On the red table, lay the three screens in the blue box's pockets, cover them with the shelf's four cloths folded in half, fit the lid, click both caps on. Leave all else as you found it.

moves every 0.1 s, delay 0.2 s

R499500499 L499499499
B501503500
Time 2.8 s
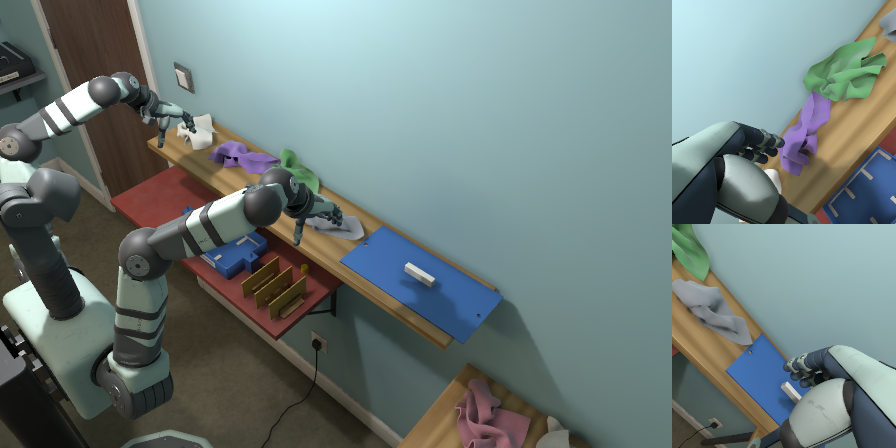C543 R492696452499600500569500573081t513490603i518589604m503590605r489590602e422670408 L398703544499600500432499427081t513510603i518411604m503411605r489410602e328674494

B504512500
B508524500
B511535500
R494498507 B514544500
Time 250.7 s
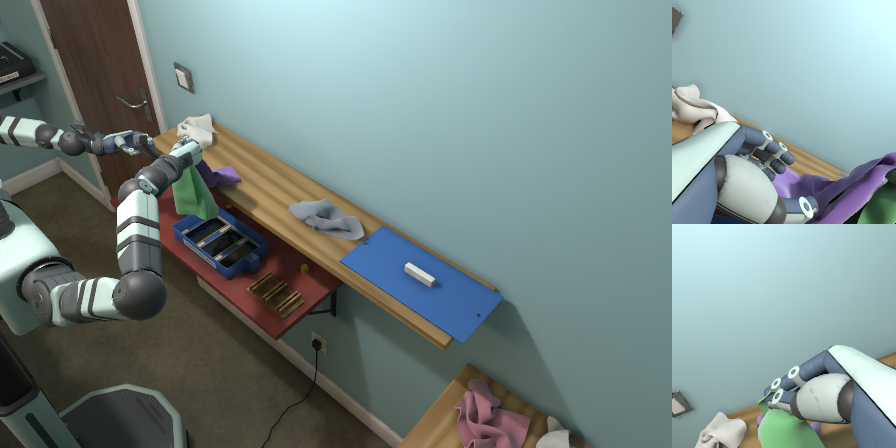C543 R409691523461525589592499540000t514542604i520547607m503535604r490538603e415692405 L370721554583504445445495417035t513484604i517437605m503437605r489435602e247713568

R494494500501508500500e496488511 L495518496490504489500
R494495500501508500500e495487512 L496518496490503489500
R495495500501508500500e494486513 L496518496490503489500
R495495501502508500500e493486514 L496517496490503489500
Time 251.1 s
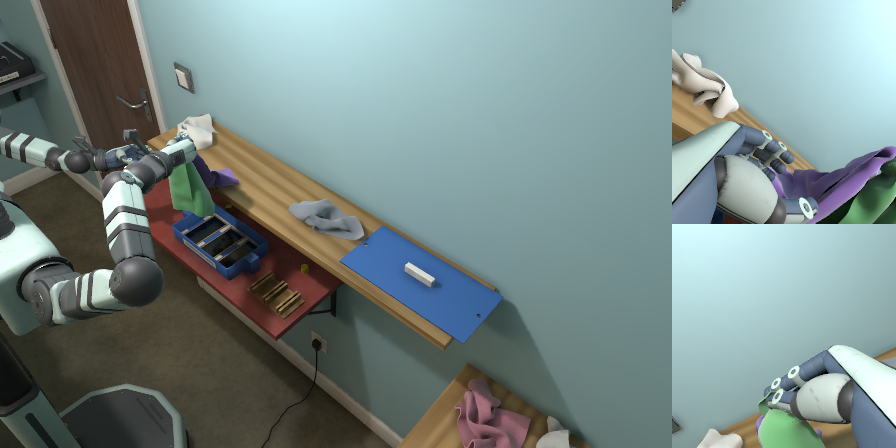C543 R407689524472523593596499529000t514542604i520547607m504536604r490538603e413687409 L368728553579482441440492421037t513485604i517436605m503436606r489435602e249721571

R495494501502508500500e492485515 L496517495490503489500
R494494501501508500500 L498516494490503489500
R494495501502508500500 L499516493490503489500
R494497501502508500500 L502515491490503489500
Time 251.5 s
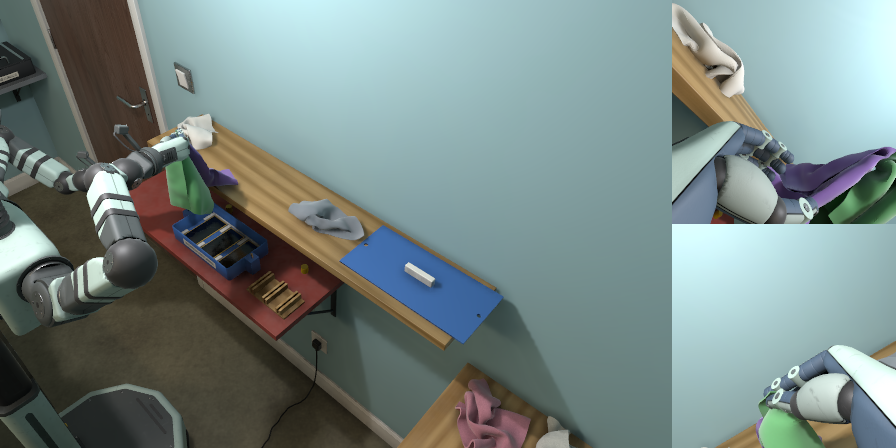C543 R405687525483521596598499518000t514543604i520547607m504536604r490538603e410681414 L367736551572461442435490425037t513485604i517436605m503436606r489435602e257729575

R494498502501508500500 L505514489490504489500
R494498503501508500500 L508513487490504489500e532535498
R494499503502508500500 L509512486490503489500e528540493
R493500503502508500500 L510511485489503490500e526539490
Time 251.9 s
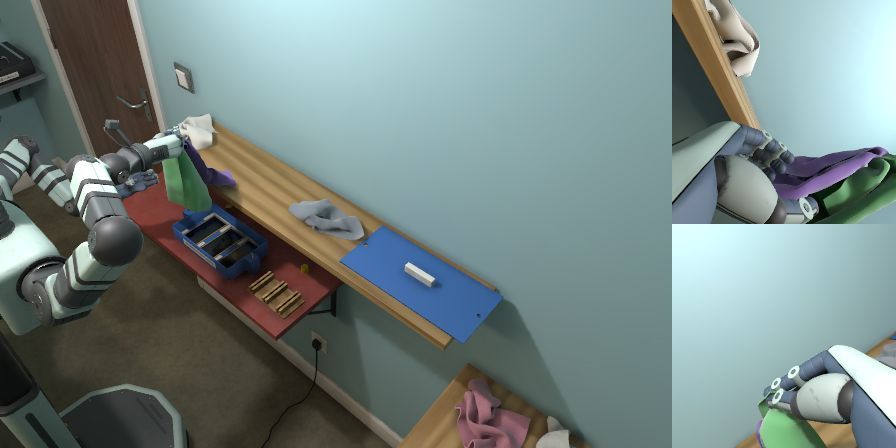C543 R403686526494519598600498506000t514543604i520547607m504536604r490538603e403673421 L367742548561442446429490430037t513485604i517436605m503436606r489435602e271741577

R492499503502508500500 L510511485489503490500e524540486
R493499503502508500500 L510512485490503489500e522540482
R493499503502508500500e475486518 L510512485490503489500e521539479
R493499503501508500500e472487517 L510511485490503490500e520537476
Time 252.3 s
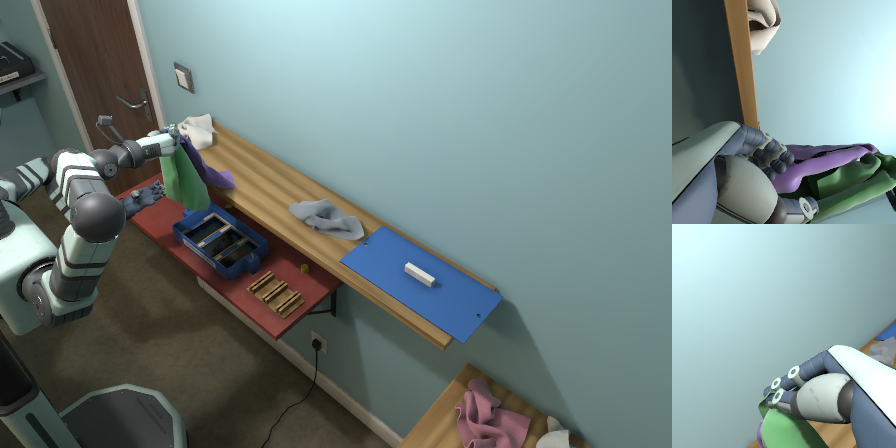C543 R401686529506517598600499494000t514543604i520547607m504536604r490538603e394666429 L371747543548425454425491435037t513485604i517436605m503436606r489435602e282758573

R493500503501508500500e472490517 L510511486490503490500e518536474
R493499503502508500500e472491517 L510511486490503490500e517534470
R494499503502508500500e472493517 L510512485490503490500e517533467
R494499503501507500500e474495515 L510511486491503490500e515529466
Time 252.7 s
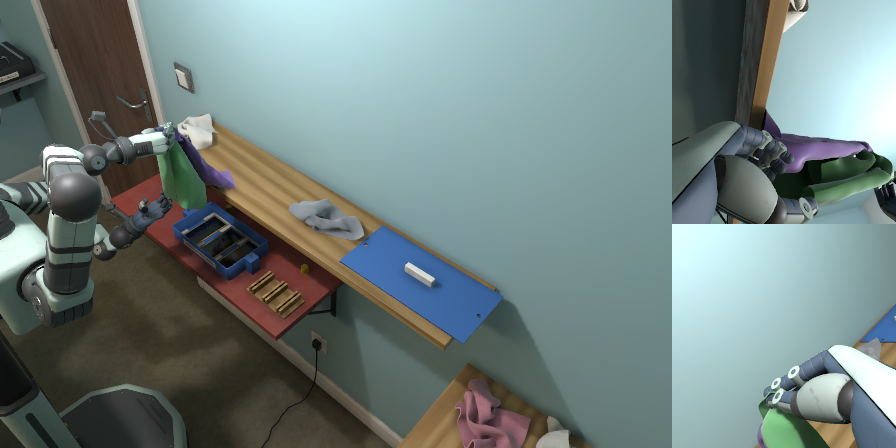C543 R399686530517515597598499483000t514543604i520547607m504536604r490538603e383661436 L376751537533412465420495440037t513485604i517436605m503436606r489435602e291774563

R494500503501507500500e476497514 L509509488492502491500e513525467
R495499502501506500500e480498511 L507507490493502494500e509518473
R496499501501504499500e485498507 L504505492495502496500e506512479
Re491499504 L502502495497501497500e502508487
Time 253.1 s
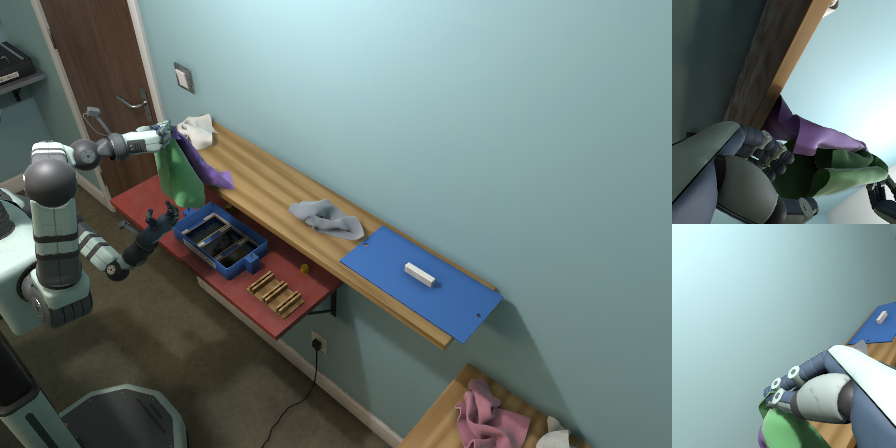C543 R396686532528513595596500472000t514543604i520547607m504536604r490538603e371658442 L380756532517404476418499443037t513485604i517436605m503436606r489435602e297787548

L501501498e500505492
hold
hold
hold
